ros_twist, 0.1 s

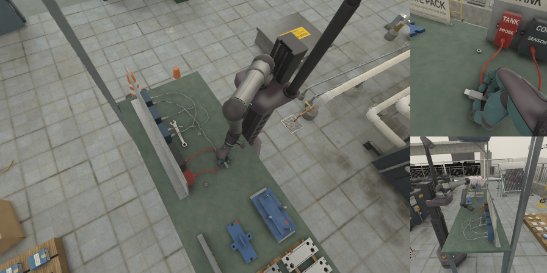R 376 254 -3, 2 45 -89, 100 3 3, 10, tips 18 29 106, 18 64 108, 7 44 74, -10 40 66, -21 39 60. Base. Camera 732 508 1227, -25 -35 -90, -87 50 5

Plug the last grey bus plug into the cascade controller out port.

twist: {linear: {x: 0.000, y: 0.000, z: 0.000}, angular: {x: 0.00, y: 0.00, z: 0.00}}
gripper: {position: 0.003}
thumb: {thumb_x: 0.000, thumb_y: 0.025, thumb_z: -0.001}
index: {index_x: 0.005, index_y: -0.024, index_z: 0.000}
middle: {middle_x: 0.000, middle_y: 0.000, middle_z: 0.000}
ring: {ring_x: 0.000, ring_y: 0.000, ring_z: 0.000}
little: {little_x: 0.000, little_y: 0.000, little_z: 0.000}
cmd_vel: {linear: {x: 0.000, y: 0.000}, angular: {z: 0.00}}
